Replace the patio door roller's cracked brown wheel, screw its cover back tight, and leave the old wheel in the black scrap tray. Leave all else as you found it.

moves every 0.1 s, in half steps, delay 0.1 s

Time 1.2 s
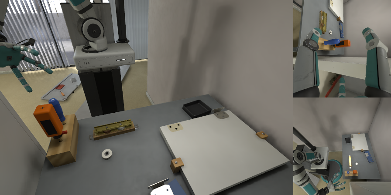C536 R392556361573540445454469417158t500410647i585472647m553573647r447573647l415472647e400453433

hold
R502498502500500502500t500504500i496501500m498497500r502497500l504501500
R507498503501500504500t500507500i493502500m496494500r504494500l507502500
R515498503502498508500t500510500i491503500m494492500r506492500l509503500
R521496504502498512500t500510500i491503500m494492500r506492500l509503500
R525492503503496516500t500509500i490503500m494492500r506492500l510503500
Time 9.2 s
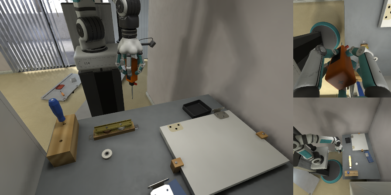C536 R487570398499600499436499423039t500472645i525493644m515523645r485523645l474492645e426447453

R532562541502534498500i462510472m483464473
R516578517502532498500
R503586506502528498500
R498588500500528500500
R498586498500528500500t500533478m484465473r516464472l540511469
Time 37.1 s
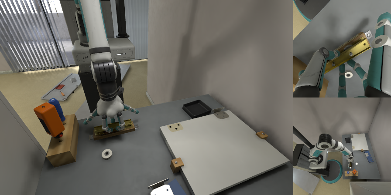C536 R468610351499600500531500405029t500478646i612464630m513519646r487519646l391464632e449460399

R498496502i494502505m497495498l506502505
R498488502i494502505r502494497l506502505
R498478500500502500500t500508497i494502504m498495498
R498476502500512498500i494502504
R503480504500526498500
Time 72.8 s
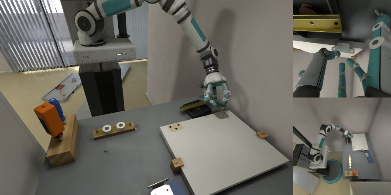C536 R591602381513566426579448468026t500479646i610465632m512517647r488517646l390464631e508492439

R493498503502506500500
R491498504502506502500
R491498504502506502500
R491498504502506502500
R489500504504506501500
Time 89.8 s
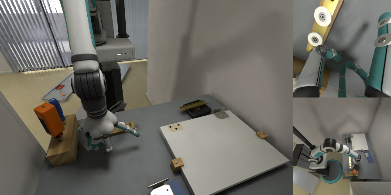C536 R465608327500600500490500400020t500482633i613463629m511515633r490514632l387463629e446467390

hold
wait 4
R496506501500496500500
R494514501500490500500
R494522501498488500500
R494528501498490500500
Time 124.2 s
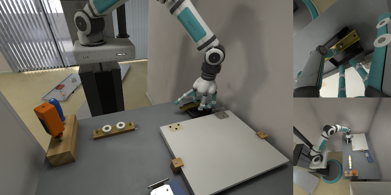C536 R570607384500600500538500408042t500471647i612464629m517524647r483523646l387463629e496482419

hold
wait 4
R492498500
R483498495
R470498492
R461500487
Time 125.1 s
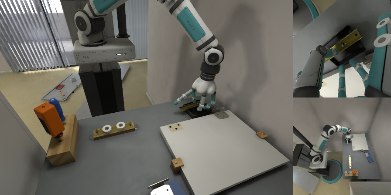C536 R568608383500600500538500408042t500471647i612464629m517524647r483523646l387463629e495482419

R458500486500500498500
R459500488
R467498490
R478498494
R487498498
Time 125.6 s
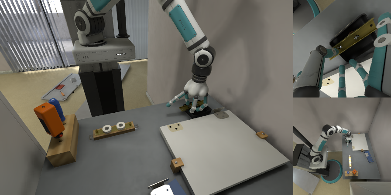C536 R558608380501600500538500408042t500471647i612464629m517524647r483523646l387463629e491477417

hold
hold
hold
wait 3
R507498503
R515496505
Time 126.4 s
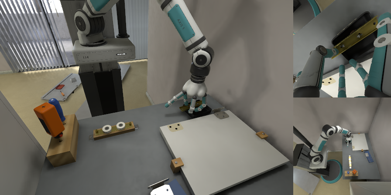C536 R557608380500600500538500408042t500471647i612464629m517524647r483523646l387463629e490476417

R515500505
R509504504
R503506504
R501504504
R501502504
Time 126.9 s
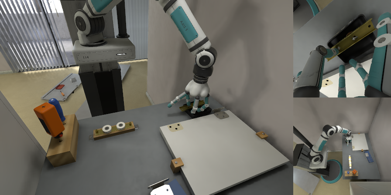C536 R560609380500600500538500408042t500471647i612464629m517524647r483523646l387463629e492479417

R503500504
R503498504
R502498502
R502498500
R502496500
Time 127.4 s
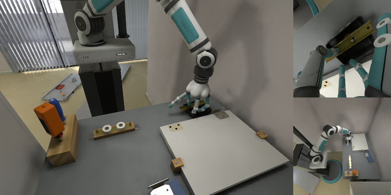C536 R562610381500600500538500408042t500471647i612464629m517524647r483523646l387463629e493480417

hold
R496492501
R489490498
R483488495
R478492494
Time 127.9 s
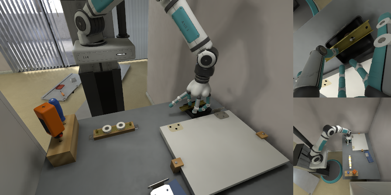C536 R562609380500600500538500408042t500471647i612464629m517524647r483523646l387463629e493479417

R478494494
R485498497
hold
hold
hold
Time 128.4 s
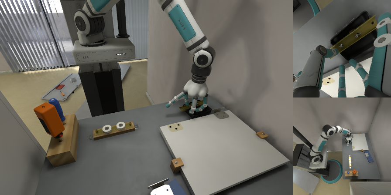C536 R558608379501600500538500408042t500471647i612464629m517524647r483523646l387463629e491477416

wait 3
R503496504
R512496508
R525496513
R532496516
R527498515
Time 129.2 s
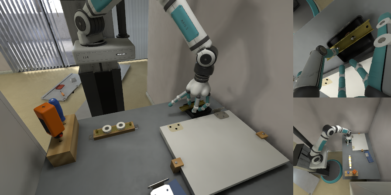C536 R562608381500600500538500408042t500471647i612464629m517524647r483523646l387463629e492478417

R518502511502500500500
R507508505
R500510502
R498508500
R498508502
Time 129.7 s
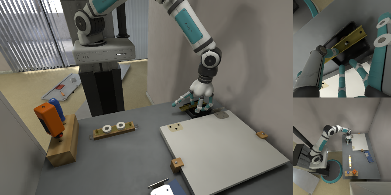C536 R566610382500600501538501408042t500471647i612464629m517524647r483523646l387463629e495482418

R496504501
R494500499
R492498500
R492496500
hold
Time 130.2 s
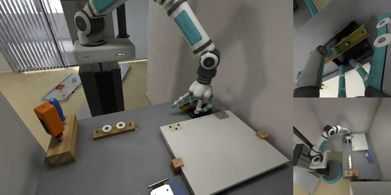C536 R565611382500600501538501408042t500471647i612464629m517524647r483523646l387463629e495482417

R496494499
R494494499
R494494499
R494494501
R494494501
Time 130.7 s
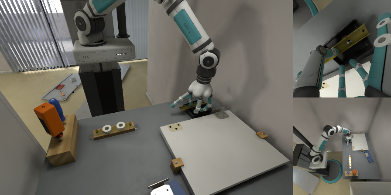C536 R564610382500600501538500408042t500471647i612464629m517524647r483523646l387463629e494481417

R494494499
hold
R496494499
R494494499
hold
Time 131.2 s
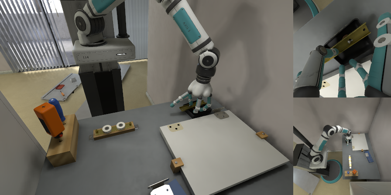C536 R564609381500600501538500408042t500471647i612464629m517524647r483523646l387463629e494481417

R494494499
R494490501
R494488501
R487490496
R478492494
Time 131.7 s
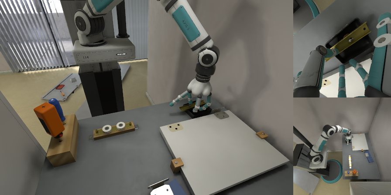C536 R562607381500600501538500408042t500471647i612464629m517524647r483523646l387463629e493479417

R480494494
R487496496
R492498500
R494498501
R496498501
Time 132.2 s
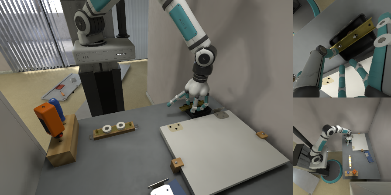C536 R559607380500600501538500408042t500471647i612464629m517524647r483523646l387463629e491477417

hold
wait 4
R496498509
R494498520
R491498536498500500500
R487500549
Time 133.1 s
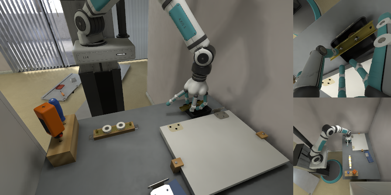C536 R558607382500600501538500408042t500471647i612464629m517524647r483523646l387463629e491476417

R488500551
R486500545
R492504530
R495510515
R497514505
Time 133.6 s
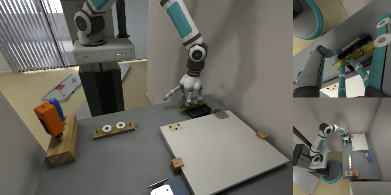C536 R556608393500600500538500408042t500471647i612464629m517524647r483523646l387463629e490473423

R496512503
hold
hold
hold
R498498500
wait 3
R496498499
hold
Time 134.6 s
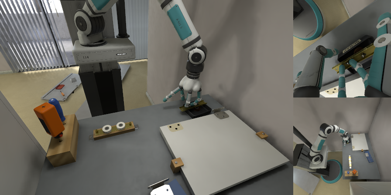C536 R556611393500600500538500408042t500471647i612464629m517524647r483523646l387463629e492474423

R496498499
R494496499
R494496499
R494494499
hold
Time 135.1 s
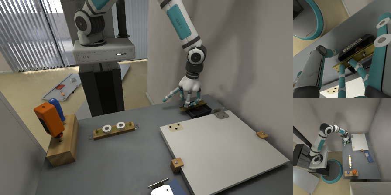C536 R555611393500600500538500408042t500471647i612464629m517524647r483523646l387463629e491474422

R496496499
R496496499
hold
hold
hold
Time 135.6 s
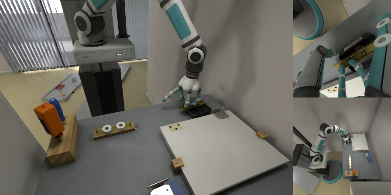C536 R555610392500600500538500408042t500471647i612464629m517524647r483523646l387463629e491473422

hold
hold
hold
hold
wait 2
R496498501
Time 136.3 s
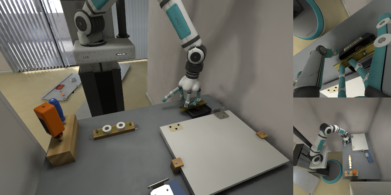C536 R555610392500600500538500408042t500471647i612464629m517524647r483523646l387463629e491473422

R494498501
R494496499
R494496499m500500499
R494496499
R494496499
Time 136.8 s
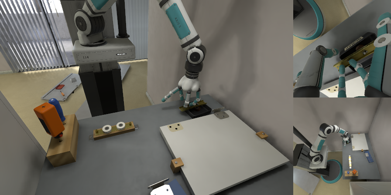C536 R554610392500600500538500408042t500471647i612464629m517524647r483523646l387463629e490473422

hold
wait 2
R498498500
hold
hold
R500490502
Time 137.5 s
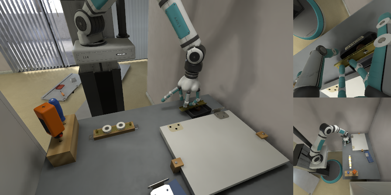C536 R554610392500600500538500408042t500471647i612464629m517524646r483523646l387463629e490473422

R507484505
R523486512
R538494519
R547498523
R551498523
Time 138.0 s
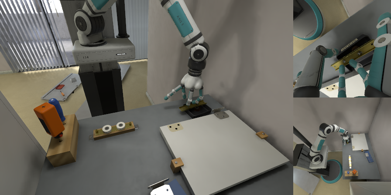C536 R559608394500600500538500408042t500471647i612464629m517524646r483523646l387463629e492474424

R551496523
R547496519
R534498516
R518498511
R507498505
